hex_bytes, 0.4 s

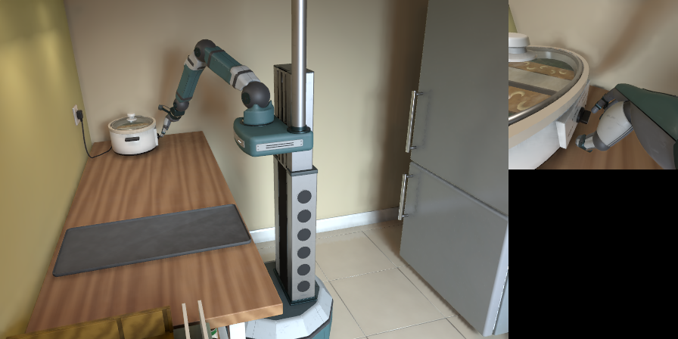R -514 638 2101, -49 87 -11, -16 3 99, 34, tips 15 13 125, 15 81 125, 7 43 74. Base. Camera 711, -1 38 92, 100 4 0

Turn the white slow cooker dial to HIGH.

81D80689680F7FF7ECA53800800800800800800800800800800800800
